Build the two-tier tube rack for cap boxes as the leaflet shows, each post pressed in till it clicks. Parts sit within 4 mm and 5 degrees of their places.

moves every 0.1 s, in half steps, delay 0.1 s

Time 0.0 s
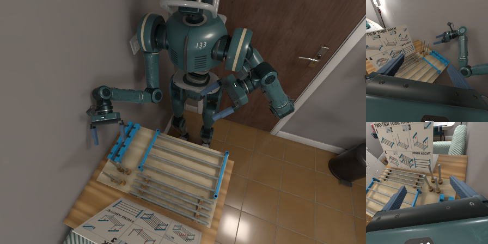C559 R411679330511558419401505490110e448696412 L515633345413539471471506595110e605673369

hold
B500501500
B500504500
B501508500
B502512500
B502516500
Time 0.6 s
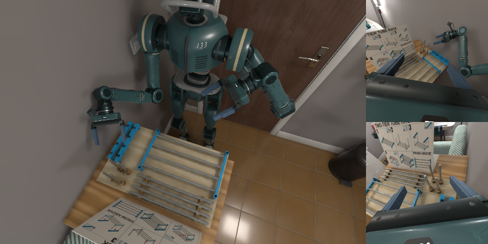C559 R413679329511558419401505490110e449696412 L516633345413539471471506595110e606673369

B502520501
B503523501
B503526501
B504529500
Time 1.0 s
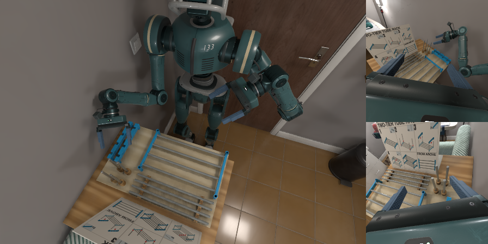C559 R420679325511558419401505490110e457696408 L524633341413539471471506595110e614673365

B504531500
B504533501
B504535501
B504536501
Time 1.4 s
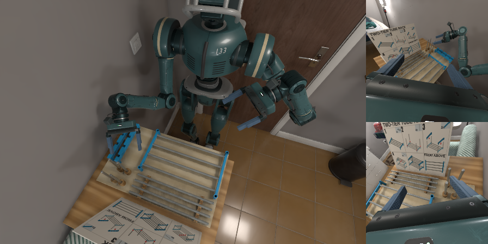C559 R433679318511558419401505489110e469696401 L536633334413539471470506595110e626673359

B505537501
B505538501
B505537500
B504537500
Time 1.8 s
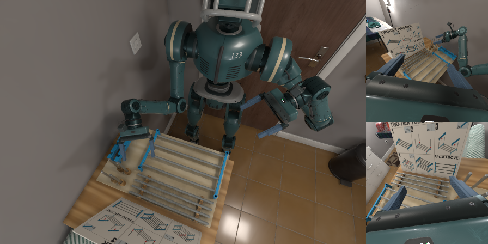C559 R448679310512558419401505489110e484696393 L551633327413539470470506595110e641673351

B504537501
B504535501
B504533501
B504531501
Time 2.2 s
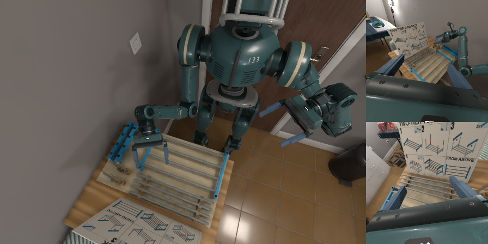C559 R464679302512558419401505489110e502696384 L568633318413539470470506595110e659673342

B504529500
B503526500
B503523501
B503520501
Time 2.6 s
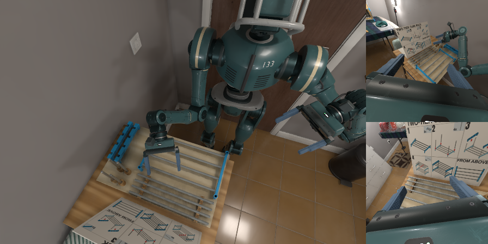C559 R476679296512558419401505489110e512696378 L579633312413539470470506595110e670673337

B502516500
B501513500
B501509500
B501505500
